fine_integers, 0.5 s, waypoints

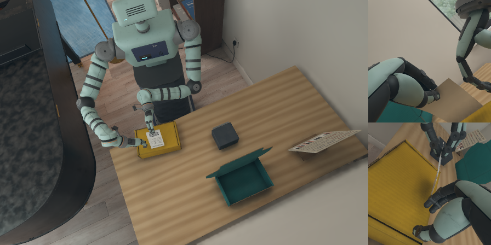R 561 -184 121, 0 0 -100, 18 98 0, 33, tips 12 17 104, 18 62 105, 3 62 105. L 519 -95 175, 71 -1 -71, -71 -9 -70, 0, tips 13 -37 104, 17 -45 105, 4 -47 104. Base. Camera 987 101 1250, -40 -1 -92, 21 97 -11
56053,-18416,12119,-2908,-31260,-65,3328,1237,1655,10403,1765,6236,10490,339,6249,10497,51900,-9458,17543,-18511,16970,-7795,0,1271,-3722,10372,1746,-4530,10491,375,-4683,10401,0,0,0

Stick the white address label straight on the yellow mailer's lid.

55926,-15231,11845,-2909,-31262,-65,3380,1228,1630,10403,1762,6258,10493,340,6314,10483,48555,-9512,13405,-18588,16951,-7846,0,1345,-4545,10062,1694,-3748,10180,392,-4260,10207,-3,13,-2
